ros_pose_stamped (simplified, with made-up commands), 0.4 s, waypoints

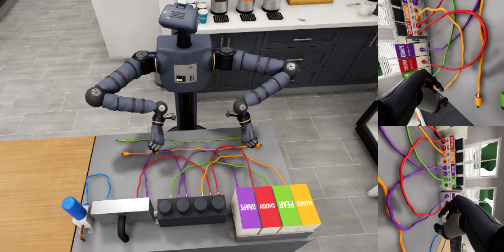R 467 -197 971, 29 -59 -75, 90 43 1, 7, tips 15 31 125, 15 63 126, 6 43 74, -10 40 66, -22 39 59. L 459 347 969, 12 70 -70, -86 42 28, 7, tips 15 -31 124, 16 -63 125, 6 -43 74, -10 -40 66, -21 -39 60. Base. Camera 1167 -15 2052, -62 2 -79, 5 100 -2
right_pose: {position: {x: 0.4670, y: -0.1972, z: 0.9713}, orientation: {x: 0.503, y: 0.790, z: -0.185, w: 0.299}}
right_gripper: {position: 0.0067}
right_thumb: {thumb_x: 0.0152, thumb_y: 0.0312, thumb_z: 0.1246}
right_index: {index_x: 0.0154, index_y: 0.0626, index_z: 0.1258}
right_middle: {middle_x: 0.0064, middle_y: 0.0431, middle_z: 0.0741}
right_ring: {ring_x: -0.0099, ring_y: 0.0399, ring_z: 0.0657}
right_little: {little_x: -0.0216, little_y: 0.0391, little_z: 0.0595}
left_pose: {position: {x: 0.4595, y: 0.3473, z: 0.9690}, orientation: {x: -0.442, y: 0.809, z: 0.304, w: 0.239}}
left_gripper: {position: 0.0069}
left_thumb: {thumb_x: 0.0153, thumb_y: -0.0311, thumb_z: 0.1244}
left_index: {index_x: 0.0156, index_y: -0.0626, index_z: 0.1251}
left_middle: {middle_x: 0.0062, middle_y: -0.0433, middle_z: 0.0739}
left_ring: {ring_x: -0.0098, ring_y: -0.0401, ring_z: 0.0660}
left_little: {little_x: -0.0215, little_y: -0.0392, little_z: 0.0596}
base: {forward: 0.0000, left: 0.0000, turn_left: 0.000}

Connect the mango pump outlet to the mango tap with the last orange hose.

right_pose: {position: {x: 0.4199, y: -0.3268, z: 0.9219}, orientation: {x: 0.661, y: 0.646, z: -0.272, w: 0.269}}
right_gripper: {position: 0.0068}
right_thumb: {thumb_x: 0.0150, thumb_y: 0.0308, thumb_z: 0.1242}
right_index: {index_x: 0.0153, index_y: 0.0625, index_z: 0.1258}
right_middle: {middle_x: 0.0064, middle_y: 0.0431, middle_z: 0.0742}
right_ring: {ring_x: -0.0099, ring_y: 0.0397, ring_z: 0.0655}
right_little: {little_x: -0.0215, little_y: 0.0391, little_z: 0.0595}
left_pose: {position: {x: 0.4098, y: 0.3647, z: 0.9217}, orientation: {x: -0.640, y: 0.664, z: 0.290, w: 0.253}}
left_gripper: {position: 0.0073}
left_thumb: {thumb_x: 0.0152, thumb_y: -0.0307, thumb_z: 0.1248}
left_index: {index_x: 0.0154, index_y: -0.0619, index_z: 0.1251}
left_middle: {middle_x: 0.0059, middle_y: -0.0438, middle_z: 0.0732}
left_little: {little_x: -0.0215, little_y: -0.0393, little_z: 0.0597}
base: {forward: -0.0001, left: 0.0000, turn_left: 0.000}
